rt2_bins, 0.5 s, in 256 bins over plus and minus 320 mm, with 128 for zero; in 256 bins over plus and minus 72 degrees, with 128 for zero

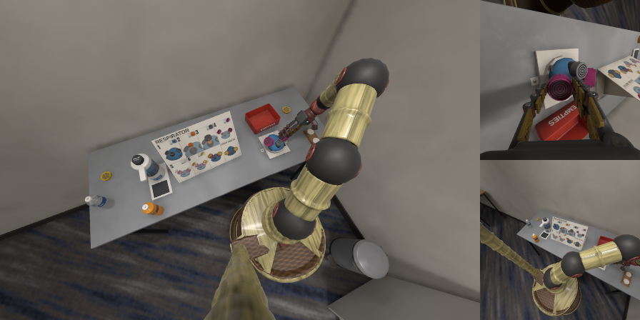R 499 -239 95, -6 57 -82, -9 82 57, 56. Base. Camera 37 171 935, 40 -10 -91, -25 -97 0

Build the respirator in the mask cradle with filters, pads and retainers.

0 128 128 128 128 128 128 122 128 128 128
